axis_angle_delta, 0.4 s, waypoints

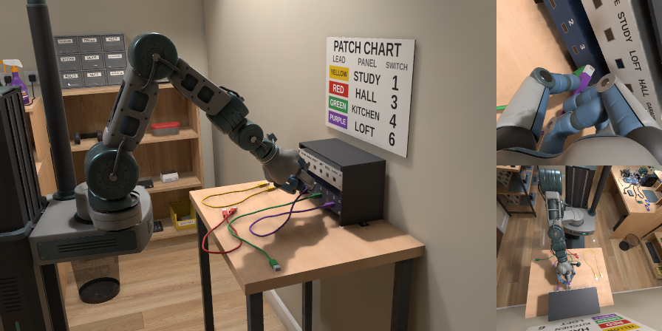R 603 -33 936, 68 25 -69, 45 -89 11, 8, tips 0 -12 156, -15 0 130, 0 15 160, 23 0 97. Base. Camera 233 -1149 1372, 18 94 -30, 98 -20 -4

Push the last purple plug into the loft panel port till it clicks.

position: -2.0 0.5 3.7; rotation: -0.16 0.02 -0.99 20.9; gripper: 0.0; thumb: 0.0 0.9 -0.5; index: -0.3 0.0 -0.3; middle: 0.0 -1.6 -0.8; ring: 0.1 0.0 0.1
base: 0.0 0.0 0.0
